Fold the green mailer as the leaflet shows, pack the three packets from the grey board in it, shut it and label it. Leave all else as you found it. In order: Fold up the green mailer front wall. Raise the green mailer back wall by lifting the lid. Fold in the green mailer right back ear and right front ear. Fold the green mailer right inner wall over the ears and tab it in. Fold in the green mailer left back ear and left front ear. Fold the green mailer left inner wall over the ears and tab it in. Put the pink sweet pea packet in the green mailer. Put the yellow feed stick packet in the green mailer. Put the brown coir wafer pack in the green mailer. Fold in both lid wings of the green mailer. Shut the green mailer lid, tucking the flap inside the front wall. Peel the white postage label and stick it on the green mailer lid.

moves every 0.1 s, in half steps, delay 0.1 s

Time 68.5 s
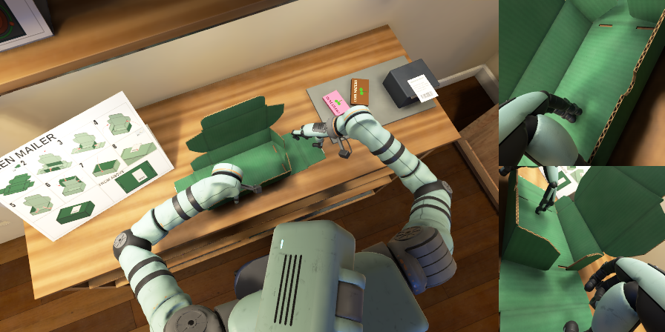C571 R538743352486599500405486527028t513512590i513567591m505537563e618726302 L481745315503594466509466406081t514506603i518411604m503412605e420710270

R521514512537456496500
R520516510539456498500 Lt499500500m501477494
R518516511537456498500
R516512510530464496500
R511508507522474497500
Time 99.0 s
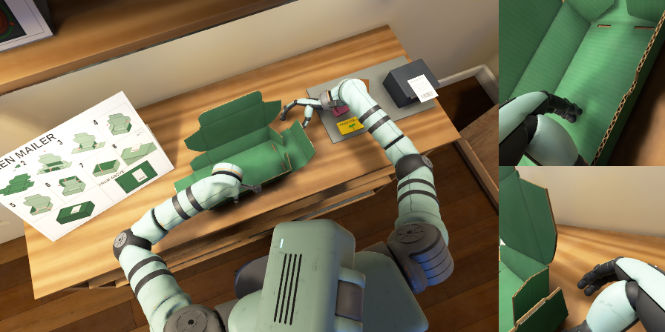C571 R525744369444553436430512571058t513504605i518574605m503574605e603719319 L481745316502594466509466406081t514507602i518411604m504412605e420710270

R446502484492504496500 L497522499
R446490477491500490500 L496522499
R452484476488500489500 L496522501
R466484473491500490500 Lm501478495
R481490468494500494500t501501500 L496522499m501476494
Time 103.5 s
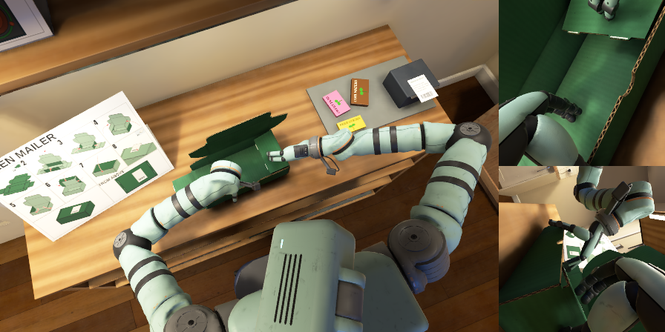C571 R513737339447580529416455470039t510510604i517563605m503561605e621682325 L480745317502594467510467406081t513510603i518411604m503411605e420710270

hold
hold
Rt503504500 Lm506483497
hold
Lm506484498
Rm500501500
hold
hold
Lt499500500
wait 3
Ri501501500
hold
Lm507483497
hold
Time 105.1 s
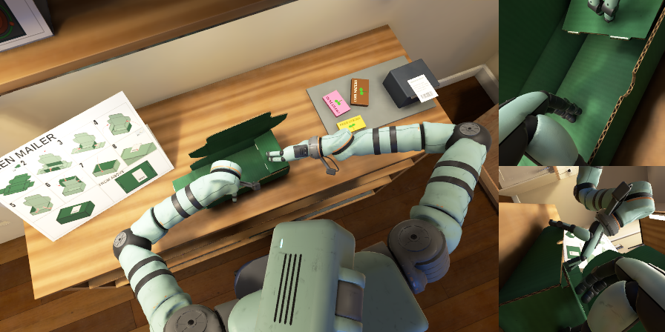C571 R513737339447580529416455470042t511509604i518564605m503562605e621682325 L480745318502594467510467406081t512511603i518411604m503412605e420710270

Lt500499499
hold
Lt500499500
Lt500500501m506482497
hold
hold
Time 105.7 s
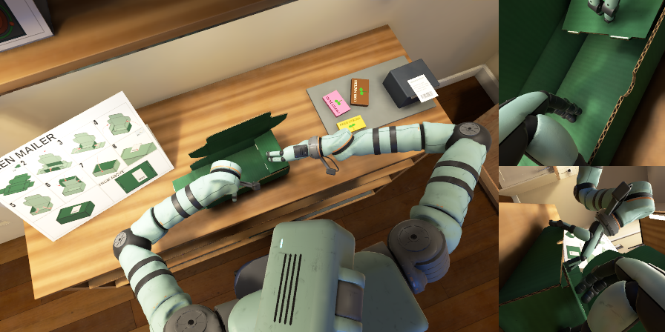C571 R513737339447580529416455470042t510509604i518564605m503562605e621682325 L480745317502594467510467406081t512511603i518411604m504411605e420710270

Lt501500500
Lm506482496
hold
hold
hold
Lt499500500
hold
Lm506481495
hold
hold
hold
hold
hold
Lm506481496
hold
hold
hold
hold
hold
hold
hold
hold
Lm506482496
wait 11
R491510505501498496500
R486520509503496489500 Lm505482497
R486524509506496485500
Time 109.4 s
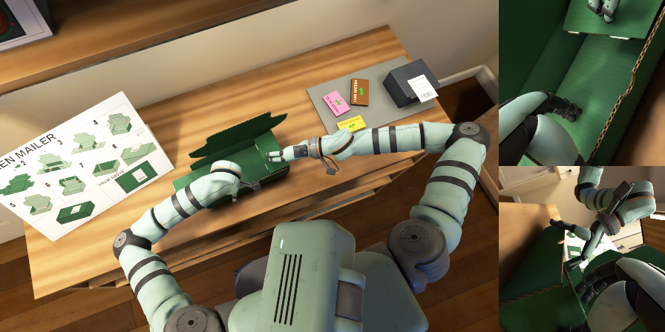C571 R513738339449581529415457469042t511508604i518565605m503562605e618680327 L480745317502594467510467406081t512511603i518411604m503411605e420710270

R489524506506496485500t502507500i499497500m500499500
R493516504503498489500t502519498i499489499m500495499
R497508503t503530494i499482496m500491498
Rt504530493
R495502504t504530492i500487496m500494498
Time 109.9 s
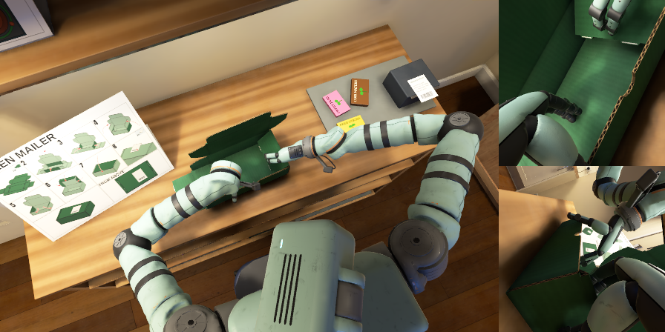C571 R513742341456584531412467466027t511514604i517553603m503554603e615677329 L480745318502594467510467406081t512511603i518411604m503411605e420710270

R494500502500498500500t505530492i500492498m500496499
R492500501t504528492m500497499 Lm507481495
R491500499499500498500t504527491i500494498
R492500501t504527491i500493498m500498500
R492500501t504527490i500492497m500498499 Lm508481496
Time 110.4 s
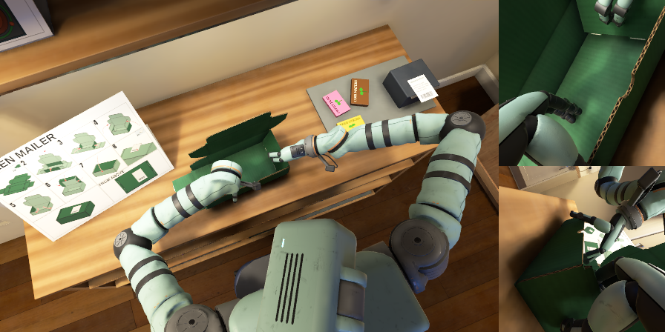C571 R514743341457585531412468466018t511520603i517550603m503551602e615676329 L480745317502594467510467406081t512511603i518411604m503411605e420710270

R494500502500498500500t504527490i500491497m500497499
R494502502t503523492i500493497m500498499
R494502502499500498500t502518495i500496499m500499500
R496502501t502513497i499499500m500501500
R496504501500500500500t501510498i499499500
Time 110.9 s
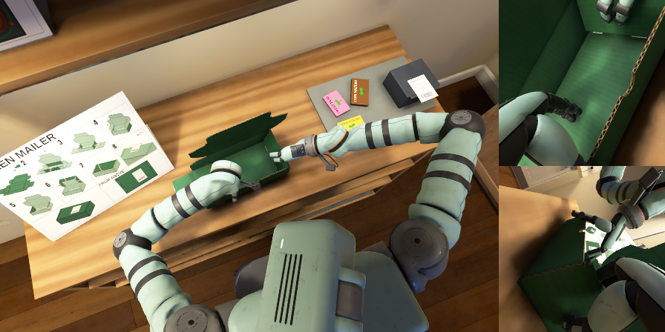C571 R515743342458585531411469465017t511522603i518551603m503552603e614675329 L480745317502594467510467406081t512511603i518411604m504411605e420710270

R497504503t501507499i500499500
R497504503t502506499
R497506503t502514497i500491498m501493499
R497508503t502518495i500488496m501491498 Lm507482496
R497508503t503522493i499486495m501490498
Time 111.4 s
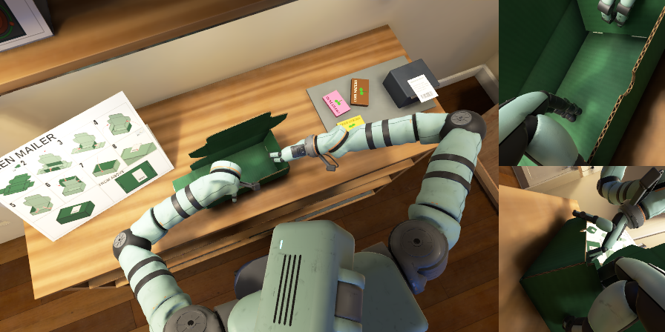C571 R515744341458585532412469465015t510523603i518551604m504551603e615675329 L480745317502594467510467406081t512511603i518411604m504411605e420710270

R497510503t503519494i499489496m500492497
R497514503t503515496i500494498m500495498 Lm506483497
R495516504t503510498i500497500m500497499
R495516504t504506499i501500500m500498499
R495518504t504503500i500501500
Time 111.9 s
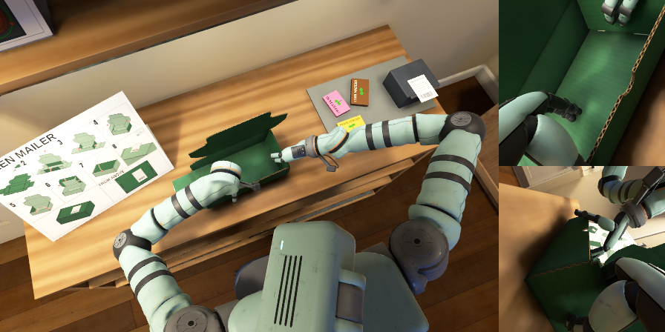C571 R515745341458585532412469465014t509524603i517551604m504552604e615677329 L480745317502594467510467406081t512511603i518411604m504410605e420710270

R495520504t504501501i500502501m500498500
R497522503t504501500i500502500m500499500
R497522503t503502500i500501500
R497518505t502502500i500501500
R499514504t502504500i500498500m500497499 Lm505483497
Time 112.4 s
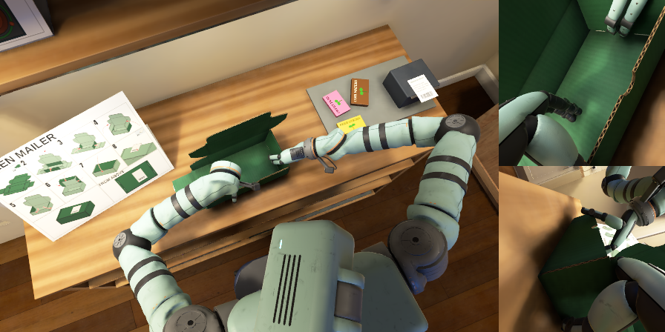C571 R515749341458585531412469465021t510521604i518554605m504554605e614680329 L480745317502594467510467406081t512511603i518411604m504410605e420710270

R499514504t503509498i500496499
Rt504514497i500493498m500495499
Rt504513497i500494498
Rt504512498m500496499
Rt504510498i500497499
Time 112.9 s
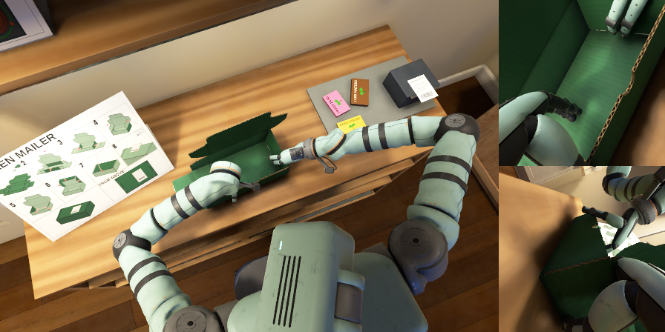C571 R515749341459586531411470466018t510522604i518552604m503553605e614679329 L480745317502594467510467406081t512511603i518411604m504410605e420710270

Rt504508498i500498499m500498499
Rt503506499i500499500
Rt503505499i499500500m500499500 Lm504484497
hold
R500510506t504508498i500497499m500497499
R502502508t504514497i500493498m500495498
R504496507t505522493i500488496m501492497
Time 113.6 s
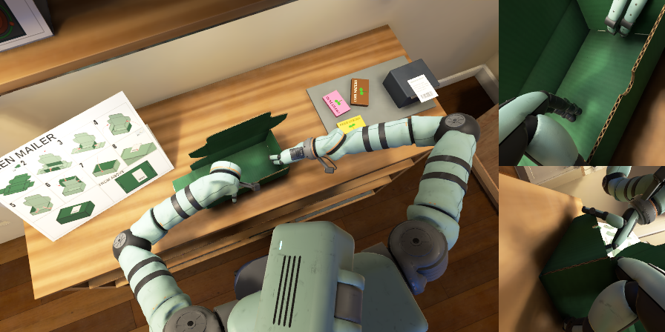C571 R515749342459586531411470466018t511523604i517553604m503554605e614679329 L480745317502594467510467406081t512511603i518411604m504410605e420710270

R504496505t505531486i499481492m501488494
Rt505531486
Rt505531485i500482491m500487494
Rt505531485i502483492m500488495 Lm504483497
Lt501500500
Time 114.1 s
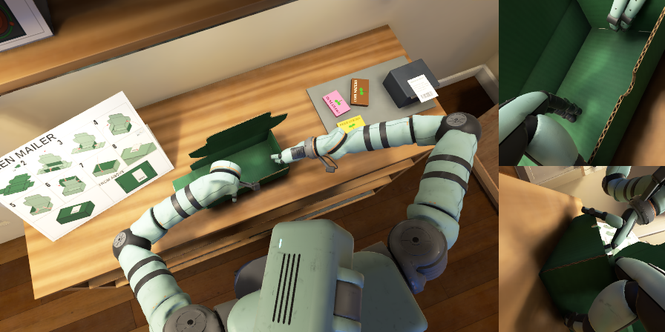C571 R516748342459586531411470465010t511527603i514548603m504549604e614678329 L480745317502594467510467406081t512511603i518411604m504411605e420710270

Rt503524491i503488496m500492497
Rt504526489i503487495m500491496 Lm504482496
R499498503t504528488i502486494
R499502503t502522491i500490496m500492496
R499506503t502523491 Lm504482496
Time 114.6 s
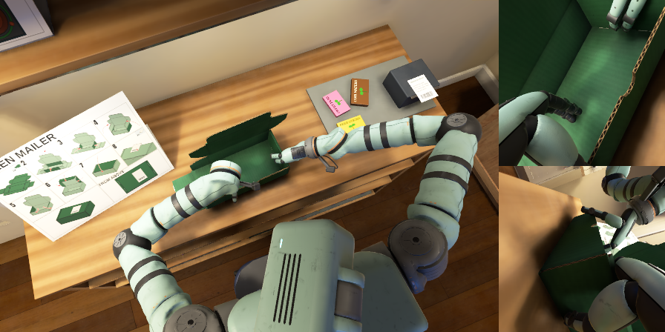C571 R516748342458585531411470465008t511527603i517547604m503549605e614679329 L480745317502594467510467406081t513511603i518411604m503411605e420710270

R499510503t502526489i500488495m501491496 Lt499500500
R497514503t503528486i500486493m501490495 Lm504482496
R496518501t504529485i500486493
R496520501t506529485i499487493
Ri497488493
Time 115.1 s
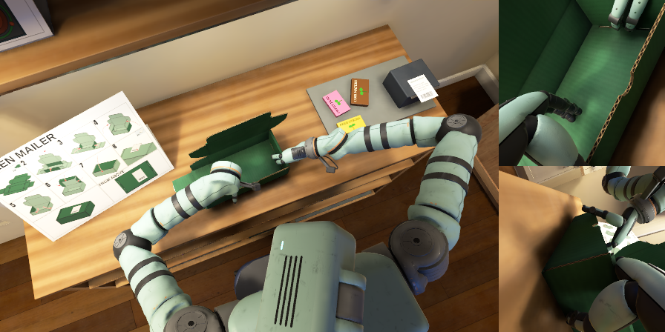C571 R516749342459586531411470466004t510529603i519544603m504547604e614679329 L480745317502594467510467406081t512511603i518411604m503410605e420710270

Lm505483496
hold
hold
Lm505483497
Ri496489494
